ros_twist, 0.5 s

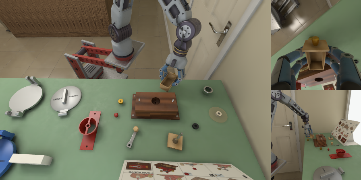R 755 -240 76, -5 -22 -97, 98 -18 -1, 43, tips 18 -29 146, 18 30 146, -18 30 146, -18 -30 146. Camera 808 -699 593, -29 50 -81, 89 45 -4

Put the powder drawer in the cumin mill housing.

twist: {linear: {x: -0.115, y: -0.059, z: -0.032}, angular: {x: -0.04, y: -0.02, z: 0.79}}
gripper: {position: 0.028}
thumb: {thumb_x: 0.000, thumb_y: 0.000, thumb_z: 0.000}
index: {index_x: 0.000, index_y: 0.000, index_z: 0.000}
middle: {middle_x: 0.000, middle_y: 0.000, middle_z: 0.000}
ring: {ring_x: 0.000, ring_y: 0.000, ring_z: 0.000}
